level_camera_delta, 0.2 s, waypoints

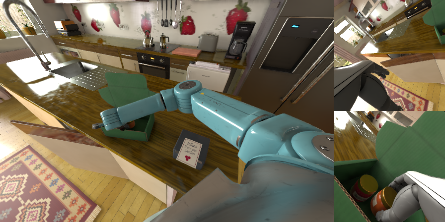R -210 458 415, 0 98 21, -2 -21 98, 50, tips 16 13 125, 22 78 125, 4 78 125. L -547 216 -13, 0 100 0, 52 0 -85, 96, tips 15 12 123, 21 -106 124, 4 -106 125. Base. Head -32 43. Camera 521, 0 68 74, 100 0 0

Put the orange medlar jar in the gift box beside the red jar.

R500519500500500500485t501516498i499491499m501494499 L500500500 B500500500
